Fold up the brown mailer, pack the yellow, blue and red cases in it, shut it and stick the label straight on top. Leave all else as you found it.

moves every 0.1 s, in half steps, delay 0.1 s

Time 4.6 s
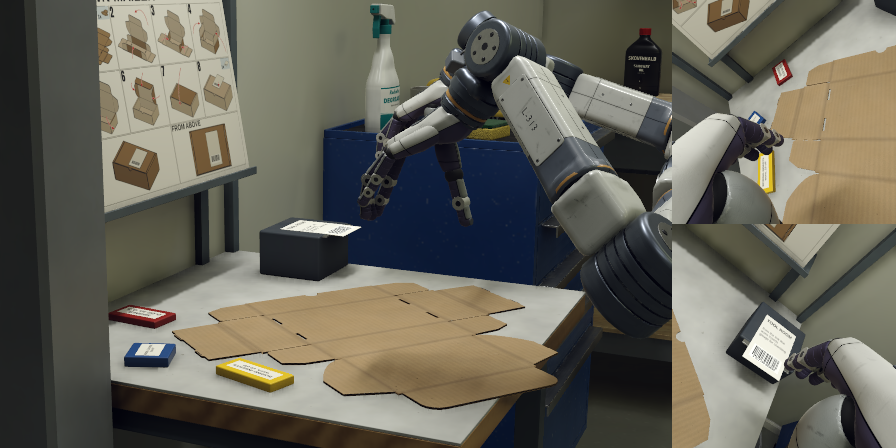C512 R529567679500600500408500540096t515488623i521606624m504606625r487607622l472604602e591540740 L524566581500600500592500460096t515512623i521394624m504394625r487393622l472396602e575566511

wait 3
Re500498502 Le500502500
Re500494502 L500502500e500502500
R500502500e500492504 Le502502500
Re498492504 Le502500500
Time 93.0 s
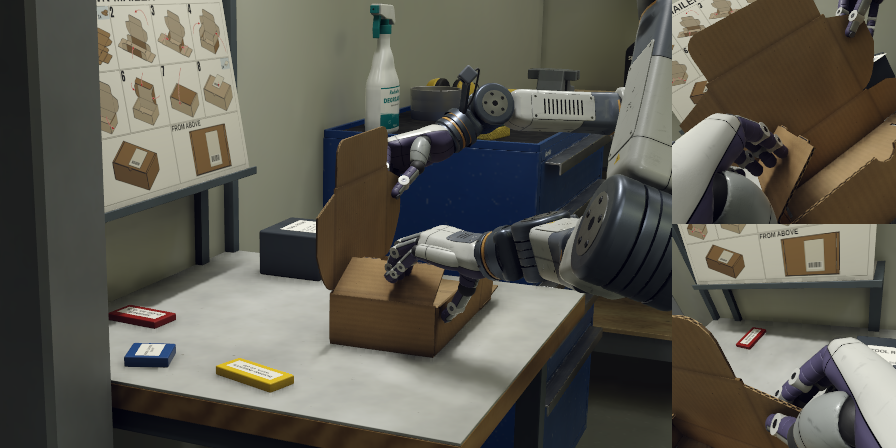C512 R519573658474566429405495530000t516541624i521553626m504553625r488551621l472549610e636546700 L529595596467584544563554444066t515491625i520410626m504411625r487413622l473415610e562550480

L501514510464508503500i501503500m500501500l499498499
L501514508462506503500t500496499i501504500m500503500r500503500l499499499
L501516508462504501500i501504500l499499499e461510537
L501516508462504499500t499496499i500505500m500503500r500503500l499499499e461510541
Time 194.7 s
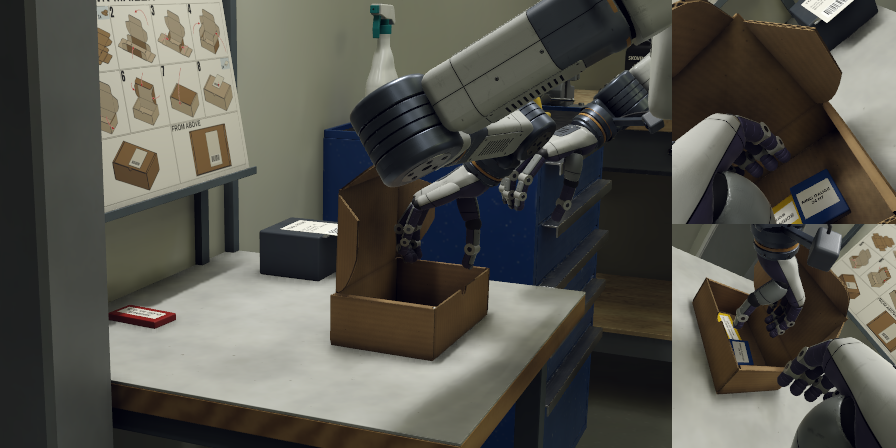C512 R574579656472595487414469459061t515509625i521585626m504584625r488585622l473587610e665499715 L535590625498600501591503458062t514492624i521415625m504415626r487414622l473412609e517535542

L479494413500500498500
L472494382498500496500e484470379
L472492382e490462378
L472492386498502498500e498458376
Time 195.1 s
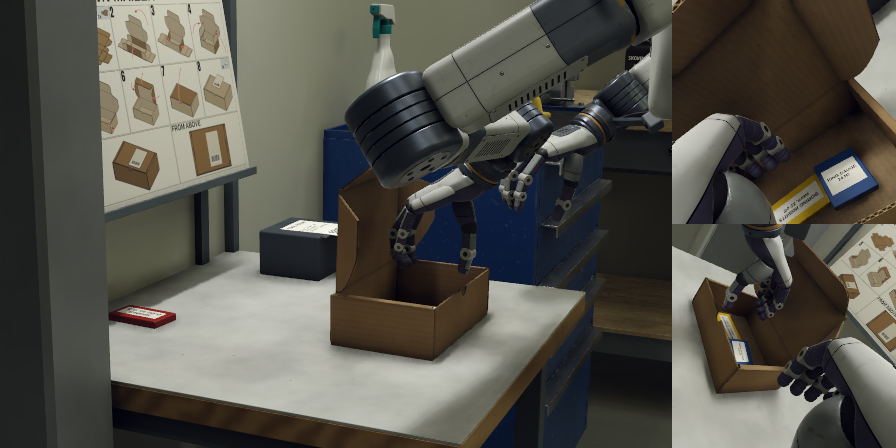C512 R574579656472595487414469459061t515509625i521585626m504584625r488585622l473587610e665499715 L532589612498600501591502458062t515492624i521415625m504415626r487414622l473412609e515533528

L470492386498506498500e509450367
L469494388498516498500e520438358
L466496386500524498500e536424351
L464496385500530500500e552416351
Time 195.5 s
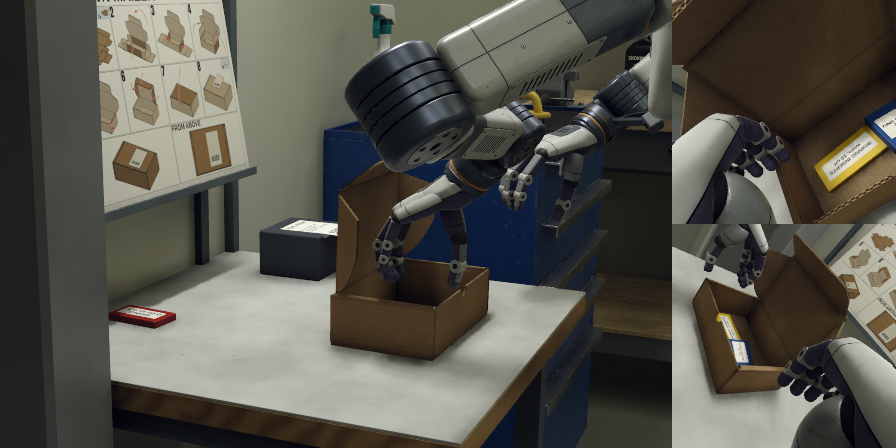C512 R574579656472595487414469459061t515509625i521585626m504584625r488585622l473587610e665499715 L526588590500600500589500454062t515492624i521415625m504415626r487414622l473412609e517523503

L461496393500532500500t500505500i500494500m500494500r500494500l500495499
L437500419500532500500t501517500i500482500m500482500r500484500l500488495
L413506447500532498500t501519499m500480500r500481500
L391508471500534498500
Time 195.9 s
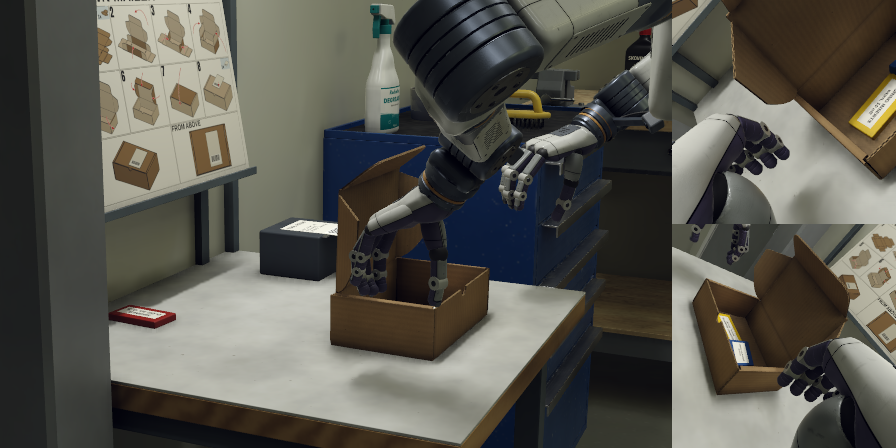C512 R574579655472595487414469459061t515509625i521585626m504584625r488585622l473587610e665500715 L516587569500600500576500435085t515503625i521403626m504403626r487404622l473405607e529505475

L386510483500532500500i500495498r500493499l499493497
L386512502502526500500t500502499i500497499l499493497e472476524
L391518521502518500500e452482550
L395520541500510502500
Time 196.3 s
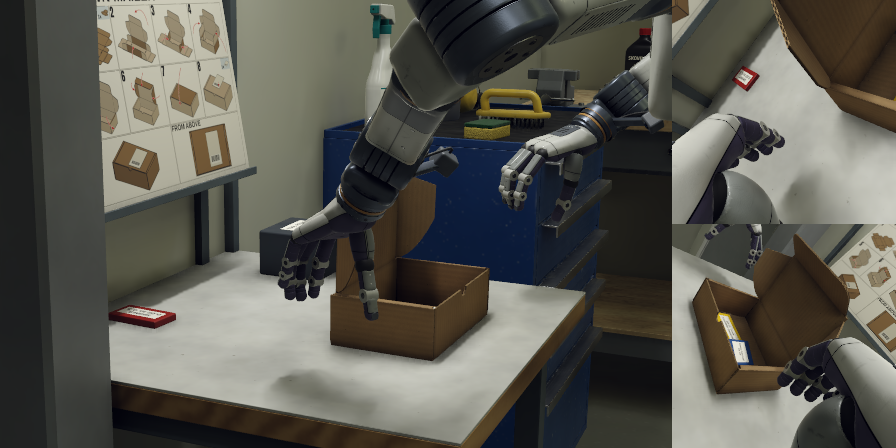C512 R574579656472595487414469459061t515509625i521585626m504584625r488585622l473587610e665499715 L494590567501600500561500421096t515512623i521395624m504394626r487393621l472397603e524500479

L398524553
L400526557500504500500
L403528558
L409526568500500502500e451502604
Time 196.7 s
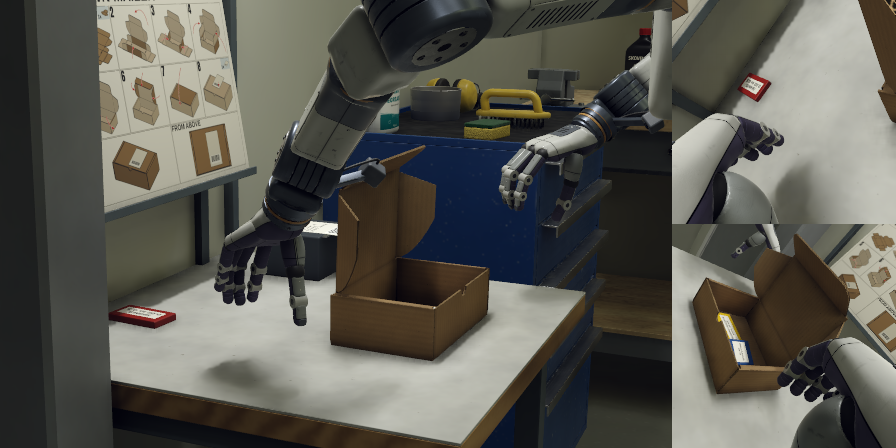C512 R574579656472595487414469459061t515509625i521585626m504584625r488585622l473587610e665499715 L477594575501600500559499419096t515512623i521394624m504394626r487393621l473397603e516500491

L422526579500494502500e457512612
L429526588500492502500
L435528592500490500500
L438530594500490500500
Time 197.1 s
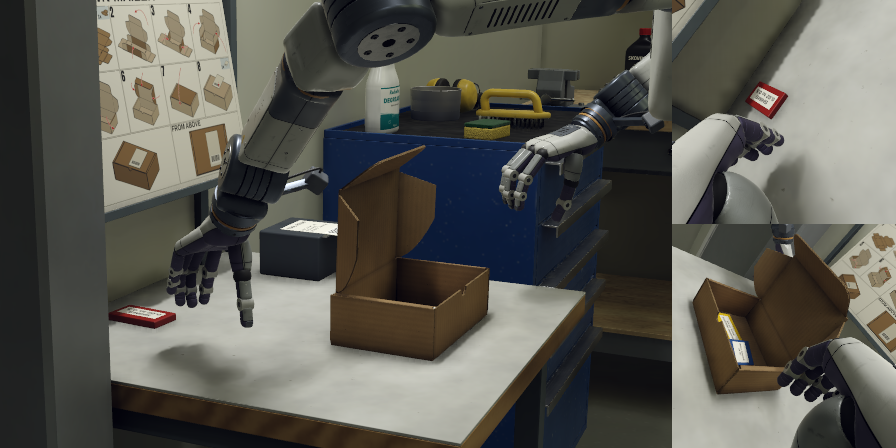C512 R574579656472595487414469459061t515509625i521585626m504584625r488585622l473587610e665499715 L461599590500600500560500420096t515512623i521394624m504394626r487393621l473397603e507501513

L439528589500490500500
L461520557
L484512523
hold
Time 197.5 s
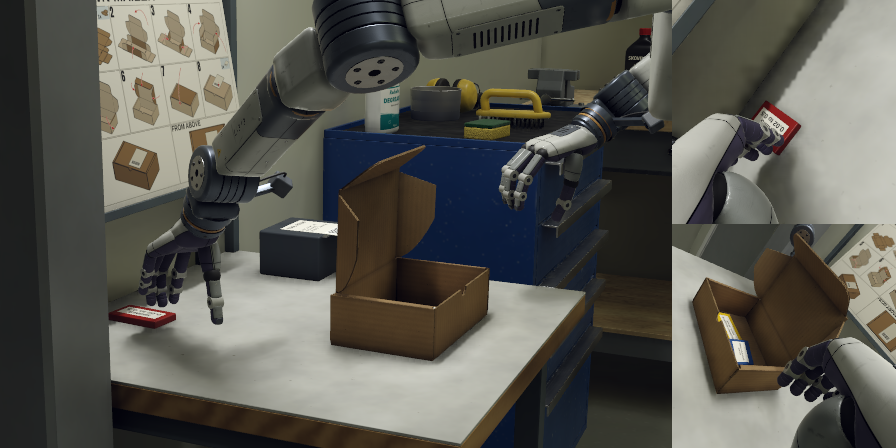C512 R574579656472595487414469459061t515509625i521585626m504584625r488585622l473587610e665499715 L450604606501600500564500423096t515512623i521394624m504394626r487393621l473397603e506510532

hold
hold
hold
hold
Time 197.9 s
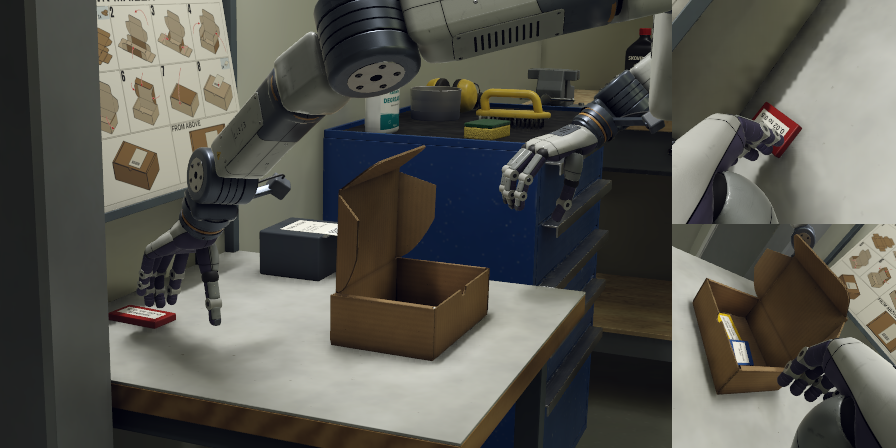C512 R574579655472595487414469459061t515509625i521585626m504584625r488585622l473587610e665499715 L449604606500600500565500424096t515512623i521394624m504394626r487393621l473397603e506510533

L500500500
L493502507
L476510528
L469520541
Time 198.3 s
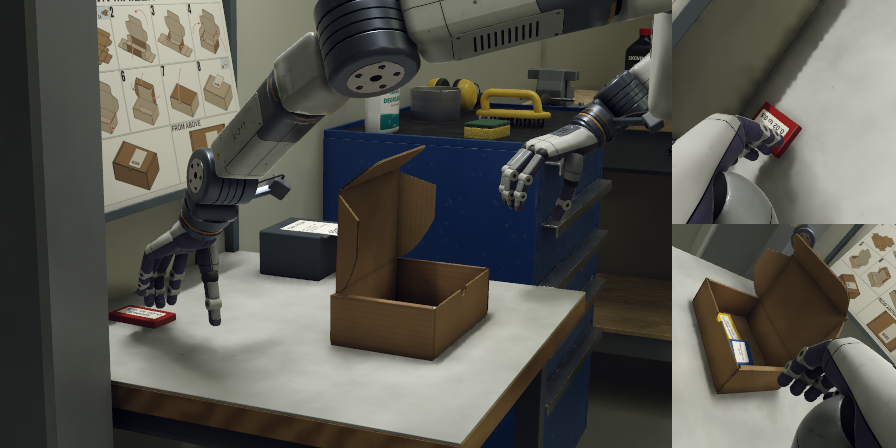C512 R574579656472595487414469459061t515509625i521585626m504584625r488585622l473587610e665499715 L448604607500600500565500424096t515512623i521394624m504394626r487393621l473397603e507513535

L477528534
L489528515
L496520502
L500510498
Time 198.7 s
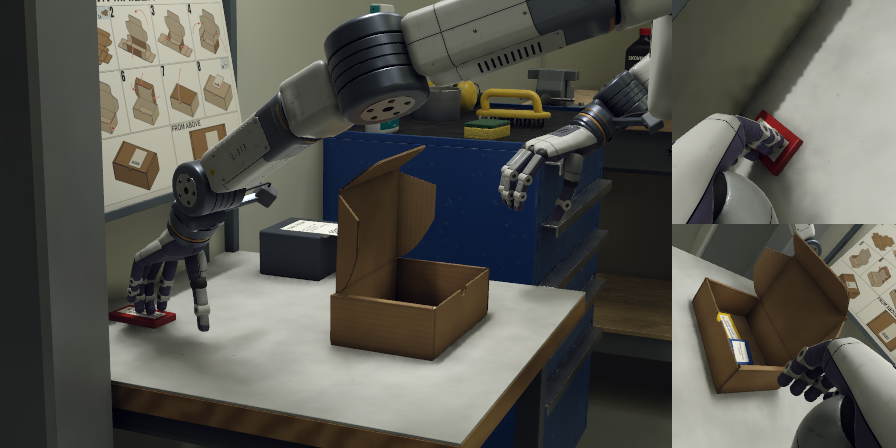C512 R574579656472595487414469459061t515509625i521585626m504584625r488585622l473587610e665499715 L445609612501600500565499424096t515512623i521395624m504394625r487393621l473397603e509520543

L505510492
L513508483
L529508465e484464455
L546506448498498498500e481452437
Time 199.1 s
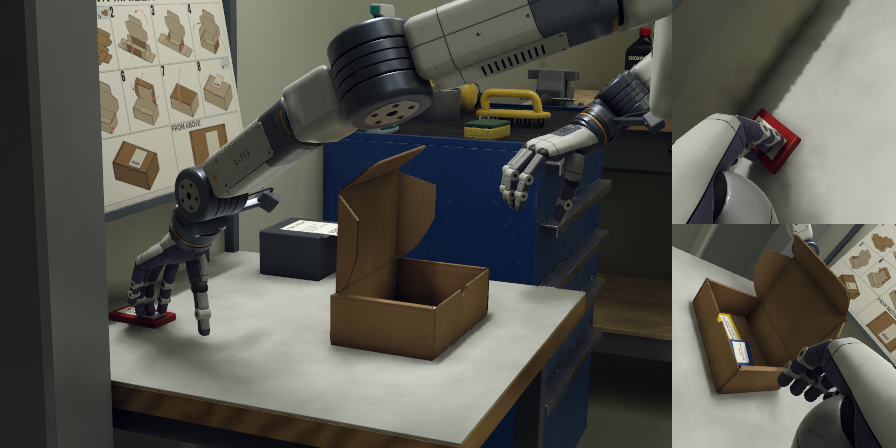C512 R574579656472595487414469459061t515509625i521585626m504584625r488585622l473587610e665499715 L445609612499600501565501424096t515512623i521395624m504390625r487393621l473397603e509520541

L555506437m500506501e486456427
L557506435e495472422
L557506437m500507501
L557506439
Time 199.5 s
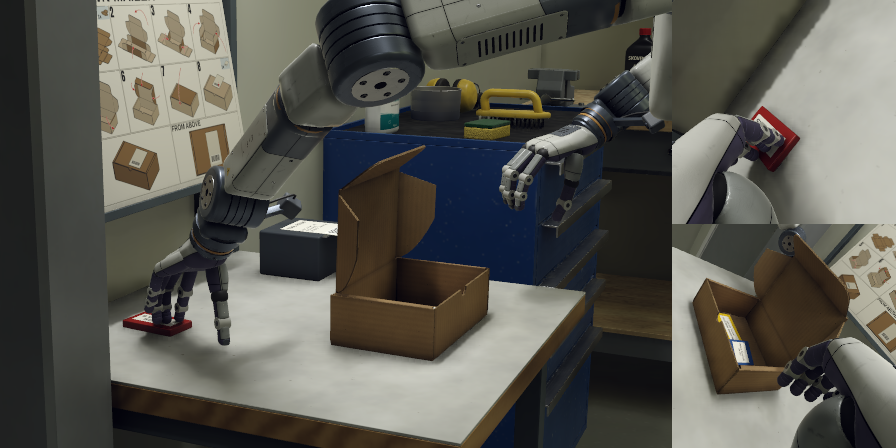C512 R574579656472595487414469459061t515509625i521585626m504584625r488585622l473587610e665499715 L455609600498600501565502424096t515512623i521395624m504391624r487393621l473397603e507511524

L559506439m500507502
L559506437
L559506437
L557506437
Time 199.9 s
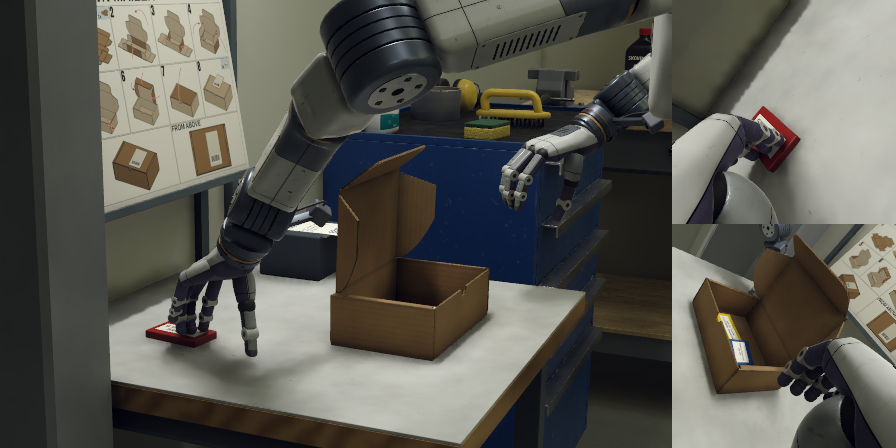C512 R574579656472595487414469459061t515509625i521585626m504584625r488585622l473587610e665500715 L464609590499600501565502424096t515512623i521395624m504393625r487393621l473397603e510513512

L557506439m500506501
L555508439
L557508439
L555508439
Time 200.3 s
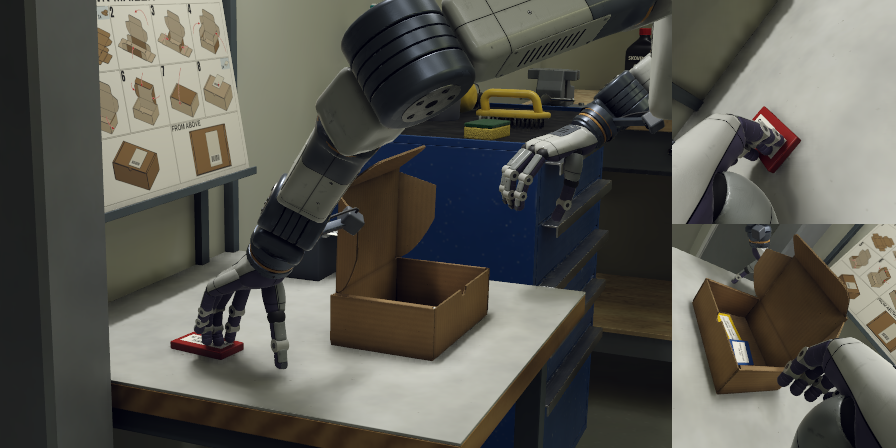C512 R574579656472595487414469459061t515509625i521585626m504584625r488585622l473587610e665500715 L474609579499600501565502424096t515512623i521395624m504394625r487393621l473397603e516514497

L552506446
L541504456
L526502474m500504501
L511486489t500484501i500513501m500511500r500510500l500508504e499478490
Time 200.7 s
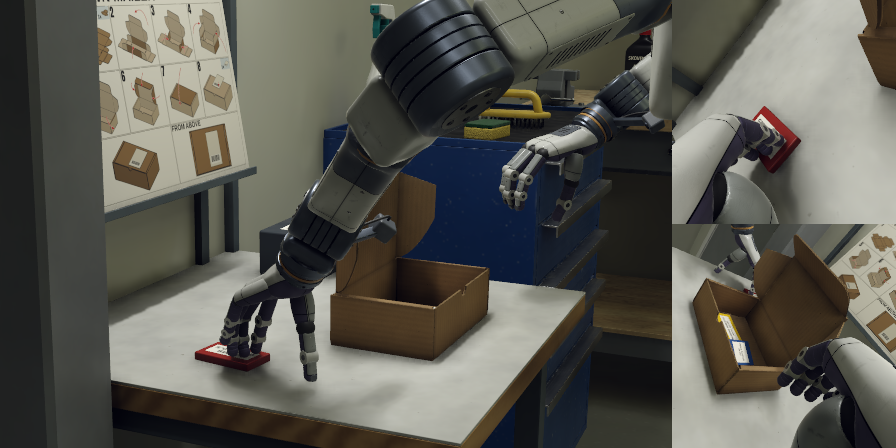C512 R574579656472595487414469459061t515509625i521585626m504584625r488585622l473587610e665500715 L483609568499600501565501424096t515512623i521395624m504395625r487393621l473397603e523513486

L506454498t500482502i500516501m500512500r500513500l500510505
L500436502t500484501i500514500m500511499r500513500l500510505
L502454502t500494500i500504500m500511500r500513500l500506502
Lt500495500i500505500m500505500r500506500l500504502
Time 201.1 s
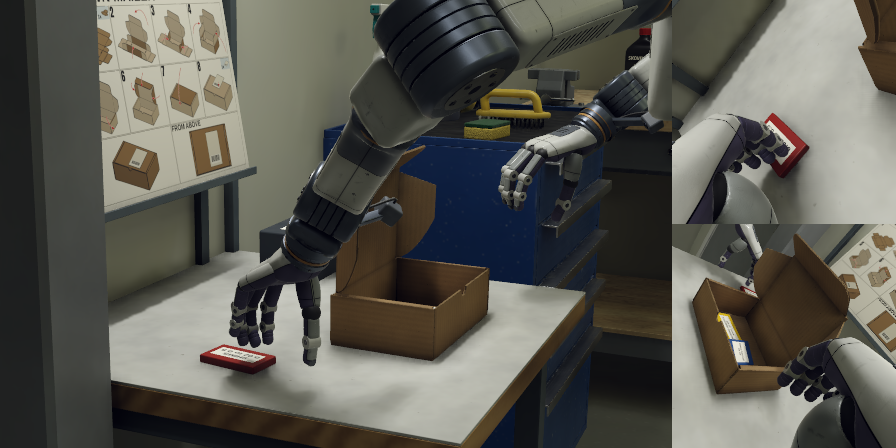C512 R574579656472595487414469459061t515509625i521585626m504584625r488585622l473587610e665499715 L484602568500600500565500424073t515496624i521410625m504407625r487405621l473406608e522508484

Lm500505500r500506500l500504501
Lt500495500i500503500m500499500
L498500500500502500500t500499500i500502500m500502500
L496498504500514500500i500501500
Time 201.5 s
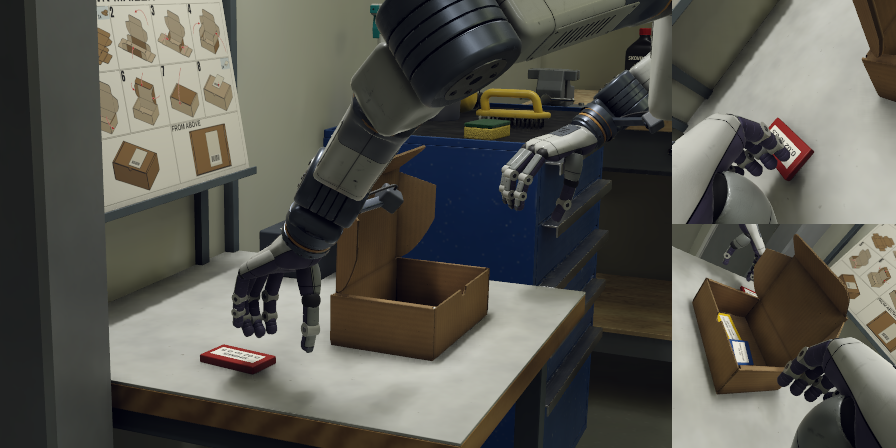C512 R574579656472595487414469459061t515509625i521585626m504584625r488585622l473587610e665499715 L484600568500600500565500424062t515491624i521414625m504413625r487413621l473412609e522507483

L491498511500528500500
L485496515502536500500
L483498513502536500500
L485498511500532500500e464446547
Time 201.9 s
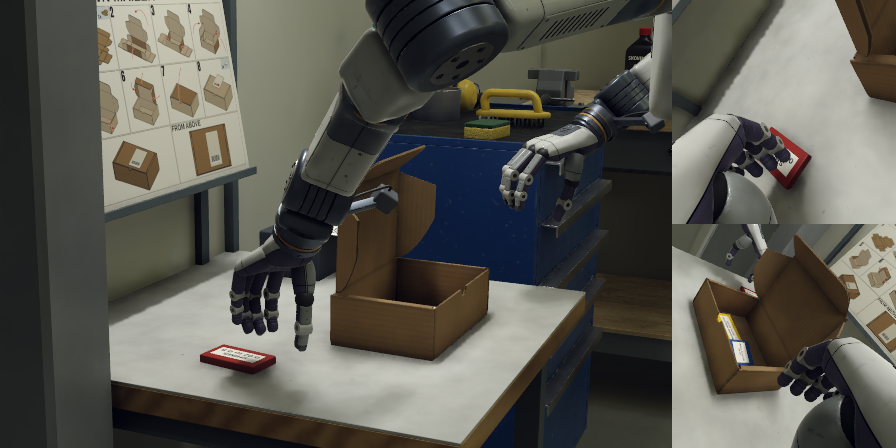C512 R574579656472595487414469459061t515509625i521585626m504584625r488585622l473587610e665499715 L483600569500600500553500415061t516491624i521415625m504415625r487414621l473412609e519503487

L489498509500526500500e470458545
L491498507500522500500e486484523
L490498505500518500500e500516502
L493498507500520500500e509534489
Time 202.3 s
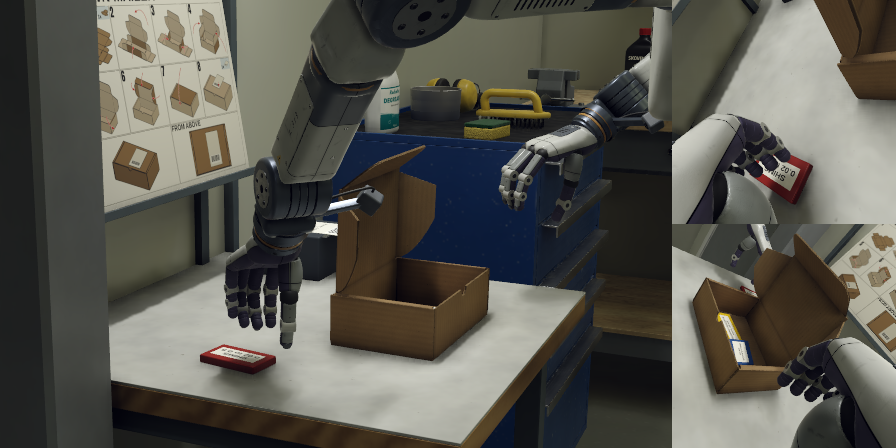C512 R574579656472595487414469459061t515509625i521585626m504584625r488585622l473587610e665499715 L480599571500600500536500407061t516491624i521415625m504415625r487414621l473412609e513495494

L491500507500524500500
L487498511502534500500
L485498513502540500500
L483496515502544500500
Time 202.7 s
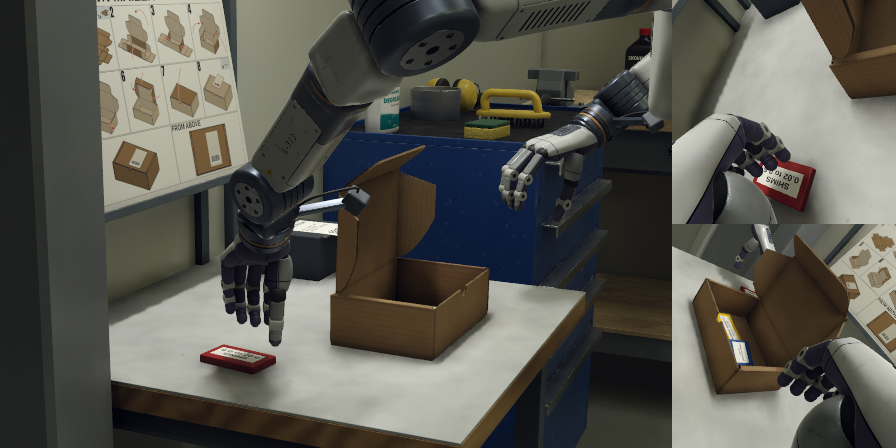C512 R574579656472595487414469459061t515509625i521585626m504584625r488585622l473587610e665499715 L478599573500600501517501401061t516491624i521415625m504415625r487414621l473412609e516505493

L483496517502544500500
L481496518502544500500
L481498516500542500500
L481498514500542500500e482514550
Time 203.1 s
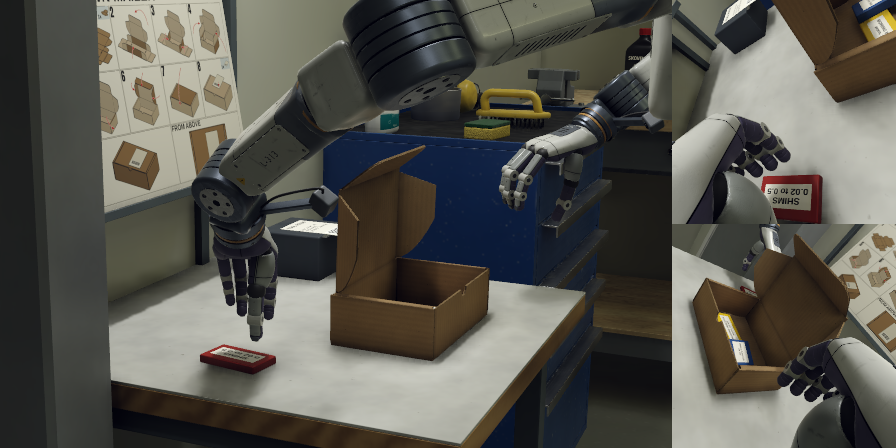C512 R574579656472595487414469459061t515509625i521585626m504584625r488585622l473587610e665499715 L474598576501600502488502401061t516491624i521415625m504415625r487414621l473412609e514511499

L483498515500542500500
L483496515500544500500
L483496515500544500500
L481498516500542500500
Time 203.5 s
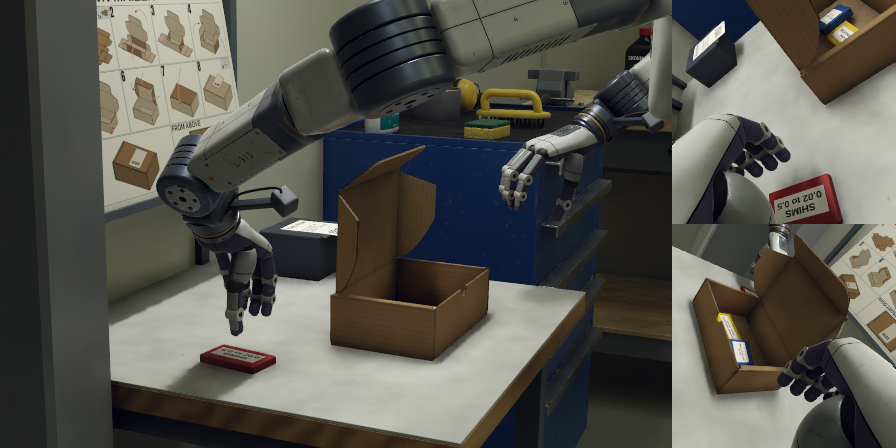C512 R574579656472595487414469459061t515509625i521585626m504584625r488585622l473587610e665499715 L471598579501600502460502408061t516491624i521415625m504415625r487414621l473412609e510514511

L487500511500532500500
L493500507
L498500500500504500500
hold
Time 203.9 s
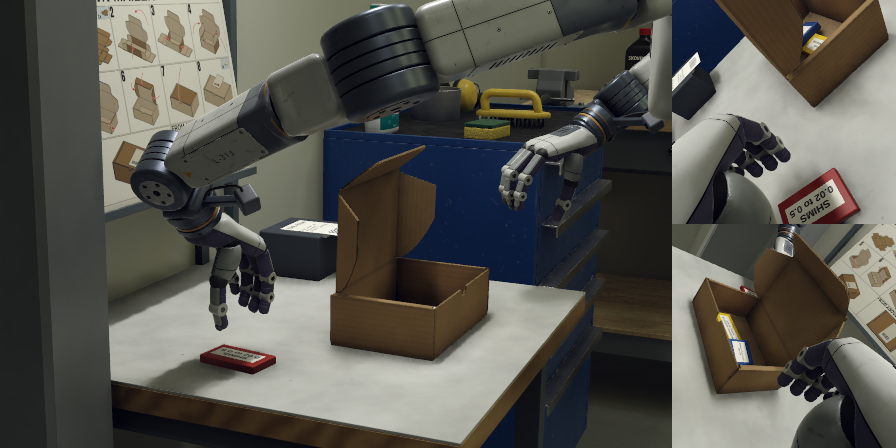C512 R574579656472595487414469459061t515509625i521585626m504584625r488585622l473587610e665499715 L469597581502600502444503417061t516491624i521415625m504415625r487414621l473412609e509516518

hold
L498526500
L496550500
L498562500500502500500
